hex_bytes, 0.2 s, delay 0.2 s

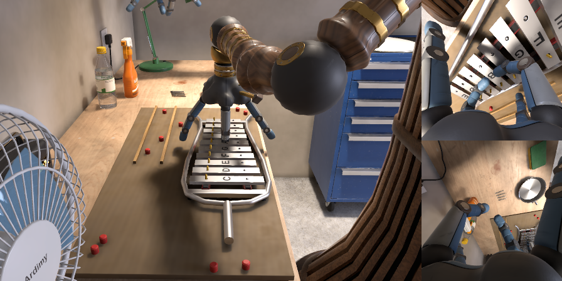R -172 190 1505, 0 100 0, 53 0 -85, 23, tips 0 -21 179, 146 0 158, 0 21 179, -144 0 159. L 41 453 945, 1 100 2, -1 2 -100, 18, tips 0 18 164, 129 0 171, 0 -20 164, -116 0 177. Base. Camera 499, 0 44 90, 100 0 0

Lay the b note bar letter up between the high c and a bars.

800800800800800800E27800800800800800800800800800800800800800800800800800800D568008507F88578007C28007C67F7745800799800800800
